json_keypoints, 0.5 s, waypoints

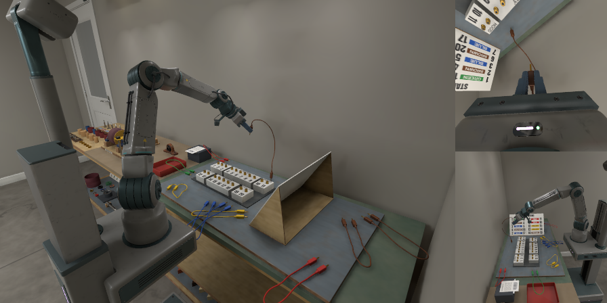R 674 12 294, 61 -32 -73, 58 80 13, 12. Base. Camera -260 -674 629, 69 62 -36, 65 -75 -4
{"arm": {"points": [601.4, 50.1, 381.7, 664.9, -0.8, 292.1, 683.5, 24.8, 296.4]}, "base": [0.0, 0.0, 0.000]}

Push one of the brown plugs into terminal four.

{"arm": {"points": [539.6, 140.7, 326.1, 624.1, 98.9, 251.2, 631.5, 117.5, 251.9]}}
